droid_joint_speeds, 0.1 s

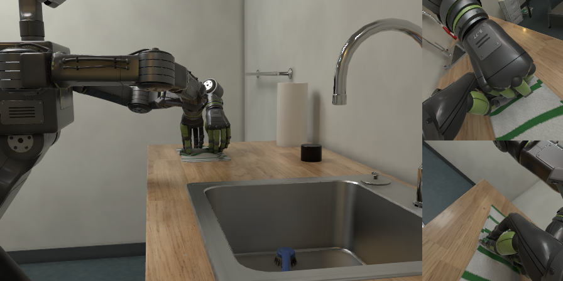R joints 90 11 -103 81 109 -43 -29, 461 106 926, 1 1 -100, 0 100 1, 0, tips 14 37 125, 21 50 125, 6 51 126, -13 48 122, -28 48 109. L joints 67 29 -60 70 95 -78 -57, 546 106 926, 0 0 -100, 0 100 0, 0, tips 16 -38 125, 22 -52 126, 6 -51 126, -12 -47 121, -28 -49 109. Torso joints 431. Camera 341 -1313 1174, 14 98 -15, 99 -14 -1

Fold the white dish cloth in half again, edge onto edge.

[0.00, 0.00, 0.00, 0.00, 0.00, 0.00, 0.00, 1.00, 0.000, 0.000, 0.000, 0.000, 0.000, 0.000, 0.006, -0.013, -0.005, 0.000, 0.000, 0.000, 0.000, 0.000, 0.000, 0.00, 0.00, 0.00, 0.00, 0.00, 0.00, 0.00, 1.00, 0.000, 0.000, 0.000, 0.000, 0.000, 0.000, 0.000, 0.000, 0.000, 0.000, 0.000, 0.000, 0.000, 0.000, 0.000, 0.000]
